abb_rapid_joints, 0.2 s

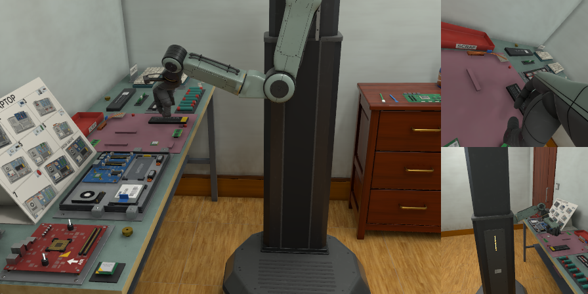R joints 92 6 105 -31 -89 54, -30 -489 66, 0 -1 -100, -87 -49 1, 10, tips 22 36 128, 24 77 131, 8 52 89, -13 48 80. Torso joints 701. Base. Camera 1442 -106 618, -90 -11 -41, -11 99 -4
MoveAbsJ [91.7,5.6,104.9,-31.1,-88.9,53.6], vmax, fine, tool0;
g_MoveTo 9.9;
Set_thumb [22.2,35.5,128.3];
Set_index [23.7,76.6,130.8];
Set_middle [8.0,52.4,89.1];
Set_ring [-13.3,48.1,79.6];
Set_torso [700.9];
Set_base [0.0,0.0,0.0];

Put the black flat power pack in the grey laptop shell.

MoveAbsJ [96.4,10.1,98.2,-34.9,-93.0,63.3], vmax, fine, tool0;
g_MoveTo 10.1;
Set_thumb [22.3,34.9,128.5];
Set_index [23.7,75.9,130.3];
Set_middle [8.0,53.1,88.5];
Set_ring [-13.3,48.1,79.7];
Set_base [-0.2,0.0,0.0];
